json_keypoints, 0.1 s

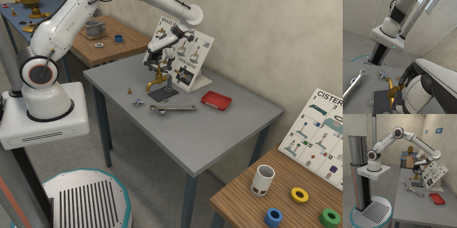R 538 148 981, -6 -1 -100, -97 24 5, 6, tips 24 44 154, 26 80 157, 9 62 105, -14 57 94, -31 55 85. Base. Camera 223 -875 1570, 28 73 -62, 94 -33 4
{"arm": {"points": [544.3, 149.0, 1100.4, 550.3, 144.9, 980.0, 525.1, 151.3, 981.3], "thumb": [24.5, 43.8, 154.4], "index": [26.0, 80.1, 156.9], "middle": [9.2, 62.2, 105.0], "ring": [-13.7, 56.9, 94.1], "little": [-30.6, 55.2, 84.5]}, "base": [0.0, 0.0, 0.000]}

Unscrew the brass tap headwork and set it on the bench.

{"arm": {"points": [544.4, 146.6, 1100.7, 549.8, 144.1, 980.2, 526.8, 152.5, 981.5], "thumb": [24.5, 44.8, 154.4], "index": [26.0, 79.1, 156.9], "middle": [9.2, 62.3, 105.3], "ring": [-13.8, 57.0, 94.1], "little": [-30.3, 55.2, 84.6]}, "base": [0.1, -0.1, 0.000]}
